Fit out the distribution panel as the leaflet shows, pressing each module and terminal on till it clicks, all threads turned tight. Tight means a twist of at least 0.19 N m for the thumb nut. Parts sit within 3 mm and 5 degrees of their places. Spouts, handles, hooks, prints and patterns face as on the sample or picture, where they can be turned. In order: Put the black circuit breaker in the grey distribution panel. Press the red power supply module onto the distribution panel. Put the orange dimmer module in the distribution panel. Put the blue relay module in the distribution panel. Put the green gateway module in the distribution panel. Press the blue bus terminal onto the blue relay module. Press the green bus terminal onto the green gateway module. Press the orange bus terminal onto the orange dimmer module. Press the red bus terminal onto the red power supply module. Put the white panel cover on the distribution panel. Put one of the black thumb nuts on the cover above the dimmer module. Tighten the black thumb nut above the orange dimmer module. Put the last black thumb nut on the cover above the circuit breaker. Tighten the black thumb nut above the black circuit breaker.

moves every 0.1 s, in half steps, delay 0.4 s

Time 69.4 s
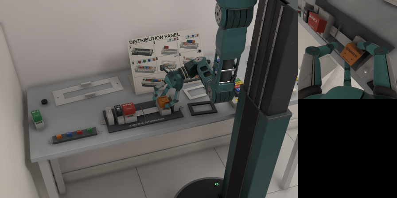C540 R510774576448584485581554524060t500462652i533519652m467519652e566723524

R528460530537478483500
R535480538547472478500
R537492543550470476500
R539494545552468476500
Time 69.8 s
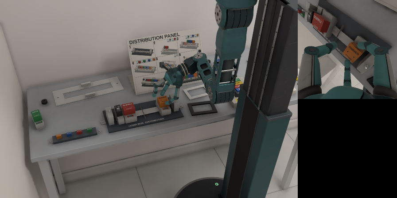C540 R511767577450586488581551530065t500459652i535520653m465520652e566723524

R541496543552468474500
R541500543552468474500
R541498541550468474500
R541496541548466472500
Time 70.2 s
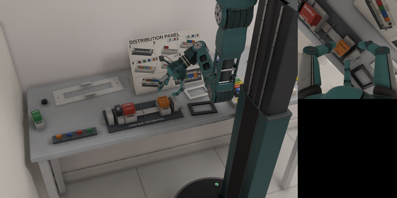C540 R518763585465593509578524557067t500458652i536521652m464521652e565723526

R543496543546464471500
R543498545542462467500
R545498545538458465500
R543498543536456465500
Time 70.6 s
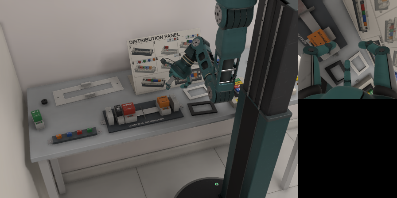C540 R527762594476590536563486576067t500458652i536521652m464521652e566723524

R543498541533456463500
R545498541529456462500
R545498541527456460500
R545498541523454458500
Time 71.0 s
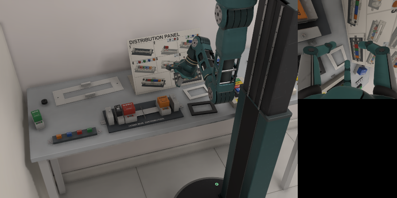C540 R537762604483582555533452581067t500458652i536521652m464521652e566723524

R543500539519454456500
R543500537517454457500
R543500537515454455500
R543500537513454455500
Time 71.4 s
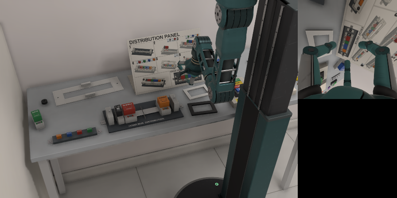C540 R546761613484573566492432573067t500458652i536521652m464521652e566723525

R543498537511454453500
R543498537509454453500
R541498537507454453500
R539500537507456453500
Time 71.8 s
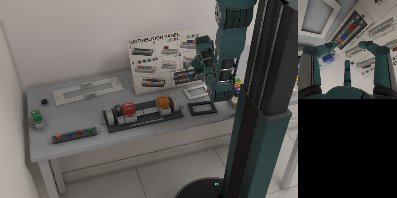C540 R555761620484571569449435556067t500458652i536521652m464521652e565723527

R539502537505456454500
R539500535504456452500
R539500535502456452500
R537502535500456450500
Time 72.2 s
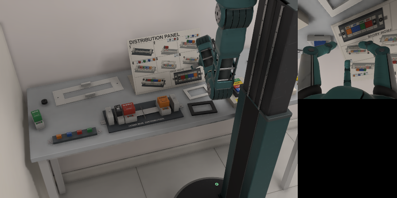C540 R564761628485572567416455530067t500458652i536521652m464521652e565722530

R537502535500458450500
R537502535500458450500
R535502534498458450500
R533502534496460450500
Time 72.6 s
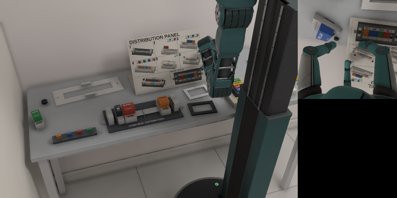C540 R572761635489576564401486500067t500458652i536521652m464521652e566722533

R530504532496460448500
R528506532496460448500
R526508530496460448500
R526506532496462448500
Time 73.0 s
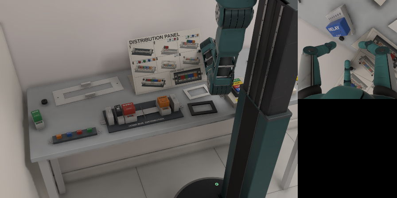C540 R580762642498579561407521470067t500458652i536521652m464521652e566721536

R524508530494462448500
R524508528494462450500
R520508523495468458500
R515506517498476468500
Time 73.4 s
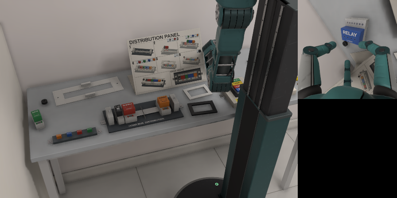C540 R586763649511580559432549445067t500458652i536521652m464521652e567721540

R507502510499486482500
hold
R500498500
hold
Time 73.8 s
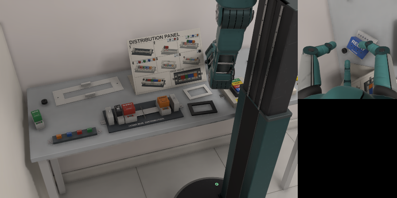C540 R591765654522578559466563430067t500458652i536521652m464521652e568720543

R500502500
R502512498
R502522498502500502500
R502530498
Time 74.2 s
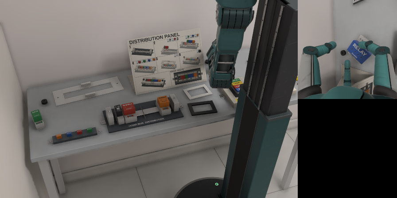C540 R592765655524577560473564428067t500458652i536521652m464521652e568720543

R500530498500500502500
R500528498
R500526498
R500524500
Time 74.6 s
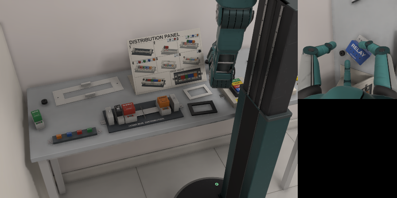C540 R592769655523576560472565429067t500458652i536521652m464521652e568720544

R500522500
hold
R500504500
hold
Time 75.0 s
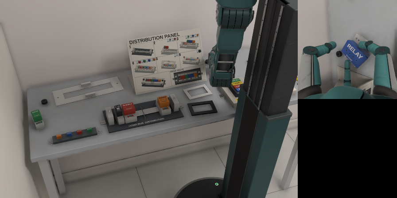C540 R592774655523577560472564429067t500458652i536521652m464521652e569719545

hold
Rt500503500i498499500m502499500
Rt500508500i493496500m507496500
Rt500502500i497498500m503498500
Rt500505499i492496498m507496498
Rt500503500i497498500m502499500
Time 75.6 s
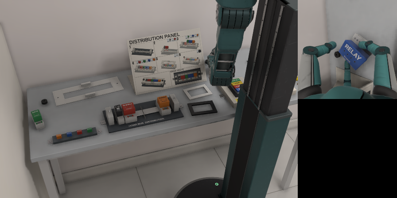C540 R592776655523577560472564429066t500459652i536521652m464521652e569719546

Rt500504500i496498500m504498500
Rt500499500i500500501m499500500
Rt500501499i496498499m504498499
Rt500505498i491495497m508495497
Rt500508498i489493496m511494497
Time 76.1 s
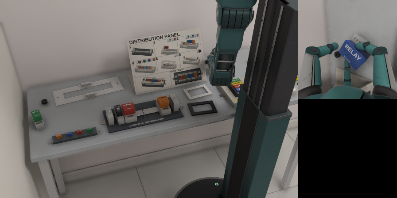C540 R592776655523577560472564429053t500466652i530518652m469518652e569719546

hold
hold
hold
hold
hold
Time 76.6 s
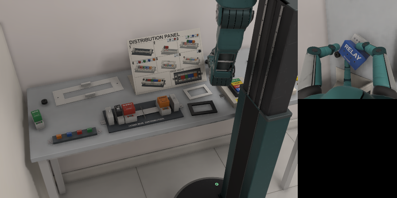C540 R592776655523577560472564429047t500472650i529517652m471517652e569719546

R500500500
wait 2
R500484500
R500464500
R500442500
R502430498500502500500
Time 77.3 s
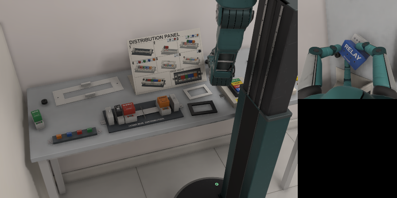C540 R592776655523577560472564429046t500473650i529517652m471517652e569719546

R501424492501508508500
R497424482497516520500
R492440469495526535500
R491462459493534545500
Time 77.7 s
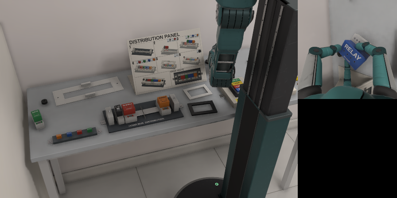C540 R592768655523577560472564429046t500473650i529517652m471517652e568720543

R491480455494540549500
R490488453494542551500
R486490453494542551500
R484492453494542551500
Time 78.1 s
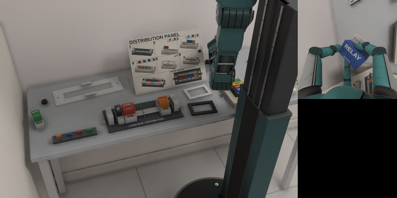C540 R591754650517581556452557433046t500473650i529517652m471517652e568721540

R481492455496542550500
R476494454496542550500
R472494452496542550500
R470496452496544550500
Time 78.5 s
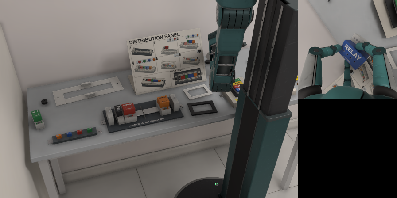C540 R588752640503586550419531451046t500473650i529517652m471517652e568721538

R467496454496544550500
R463498457496544548500
R459498457496544548500
R455500457496544548500
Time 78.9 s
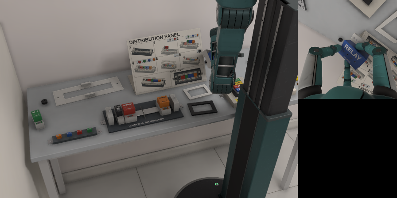C540 R582751631486585550403497478046t500473650i529517652m471517652e568722535

R451500458496544548500
R449500460496544548500
R445500462496544548500
R443500462494546549500
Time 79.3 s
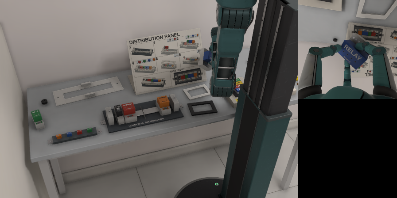C540 R574750622474579555407464509046t500473650i529517652m471517652e567722530

R443502462491546547500
R447502460487546545500
R445502460485546545500
R441498464485546545500
